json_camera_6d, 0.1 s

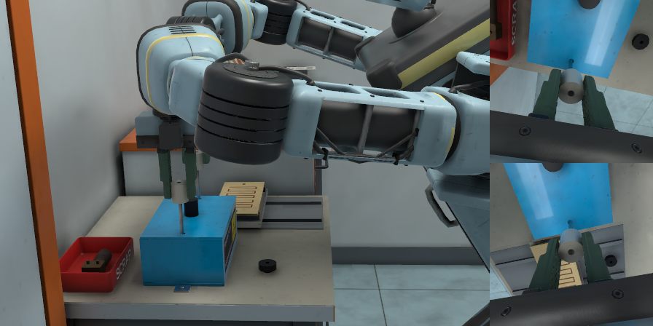R -86 -12 1250, 3 96 27, -100 0 10, 25. L -100 41 1091, 4 96 29, 100 -1 -10, 25. Base. Camera 1290, -4 -96 -27
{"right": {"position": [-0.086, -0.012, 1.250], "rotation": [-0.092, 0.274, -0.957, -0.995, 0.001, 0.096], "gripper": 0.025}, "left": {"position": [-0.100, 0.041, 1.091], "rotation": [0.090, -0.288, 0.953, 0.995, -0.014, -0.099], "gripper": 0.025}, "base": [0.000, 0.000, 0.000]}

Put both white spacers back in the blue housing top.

{"right": {"position": [-0.086, -0.009, 1.249], "rotation": [-0.091, 0.277, -0.957, -0.995, 0.003, 0.096], "gripper": 0.000}, "left": {"position": [-0.101, 0.041, 1.091], "rotation": [0.090, -0.288, 0.953, 0.995, -0.015, -0.099], "gripper": 0.000}, "base": [0.000, 0.000, 0.000]}
